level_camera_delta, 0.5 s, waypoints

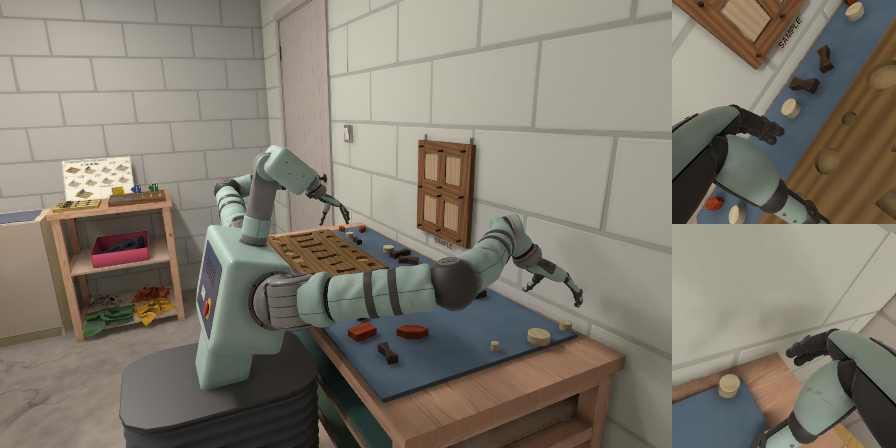R 500 450 934, 20 94 29, 81 1 -59, 81, tips 13 -19 98, 18 92 102, 3 93 103. L -20 423 1560, 0 100 -1, -99 0 -15, 81, tips 13 10 103, 18 -89 104, 3 -90 105. Base. Camera 568, -1 27 96, 100 3 0

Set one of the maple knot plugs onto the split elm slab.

R556554526500500499487t500512506i500478503m500477502 L500500500500500500500 B500500500
